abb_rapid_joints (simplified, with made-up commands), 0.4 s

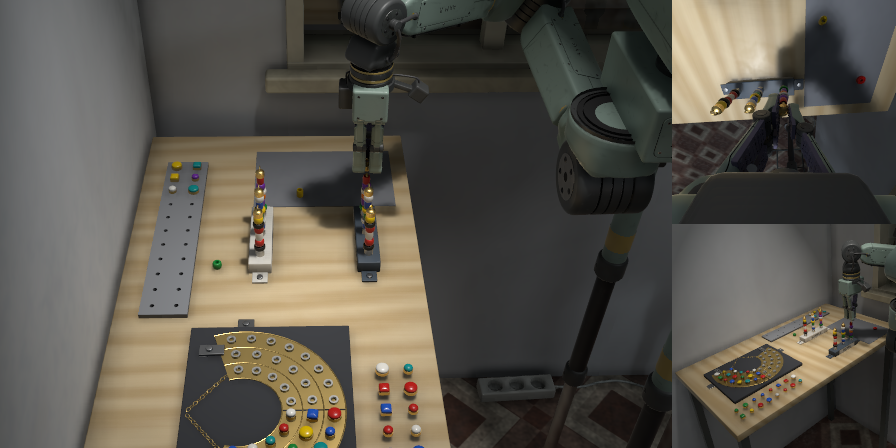R joints 88 104 -66 125 -64 100 -134, 551 -133 935, 0 0 -100, -7 -100 0, 11. Torso joints 581. Camera 652 953 1731, -4 -76 -65, -100 3 2
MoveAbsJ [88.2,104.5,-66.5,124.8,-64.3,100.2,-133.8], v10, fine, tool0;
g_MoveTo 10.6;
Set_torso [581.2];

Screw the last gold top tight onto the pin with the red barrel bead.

MoveAbsJ [88.1,103.5,-67.5,125.5,-65.5,99.8,-134.9], v30, fine, tool0;
g_MoveTo 0.4;
